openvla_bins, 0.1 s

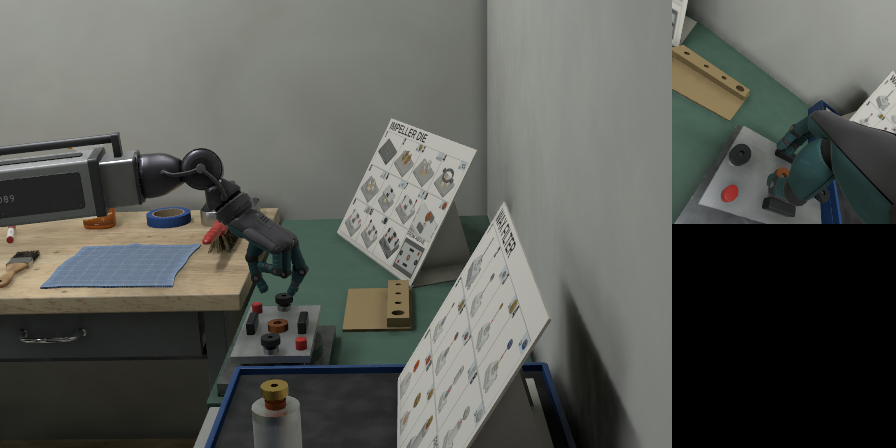R -96 103 1616, 5 96 26, 97 2 -25, 36, tips 15 22 122, 23 73 123, 6 73 123, -8 31 78, -18 32 70. Base. Camera 1573, -4 -96 -28

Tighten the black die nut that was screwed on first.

128 128 136 126 104 121 99 128 128 128 128 128 128 128 128 128 128 128 128 128 128 128 128 128 128
